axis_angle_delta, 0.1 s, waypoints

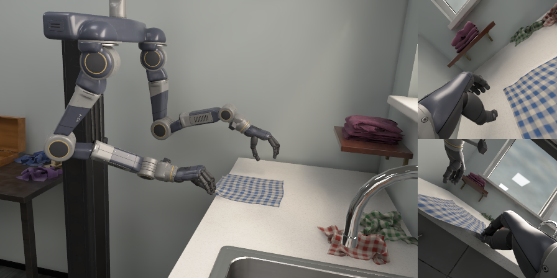R 414 -47 932, 69 14 -71, 71 9 70, 0, tips 17 44 125, 22 51 126, 8 49 126, -13 47 121, -28 49 110. L 578 202 1002, 30 3 -95, -95 -3 -30, 52, tips 15 -13 124, 21 -80 125, 4 -81 125, -13 -81 121, -28 -83 110. Base. Camera 690 -1249 1442, -23 94 -25, 97 25 5

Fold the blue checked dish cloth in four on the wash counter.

right position: 0.0 0.0 0.0; rotation: 0.37 0.92 -0.10 0.5; thumb: 0.4 4.0 -2.4; index: -0.4 -2.6 -1.3; middle: -0.3 -1.1 -0.7; ring: 0.0 0.0 0.0; little: 0.0 0.0 0.0
left position: -2.3 1.0 0.7; rotation: -0.12 -0.98 -0.19 3.7; thumb: 0.0 0.0 0.0; index: 0.0 0.0 0.0; middle: 0.0 0.0 0.0; ring: 0.0 0.0 0.0; little: 0.0 0.0 0.0
base: 0.0 -0.1 0.0
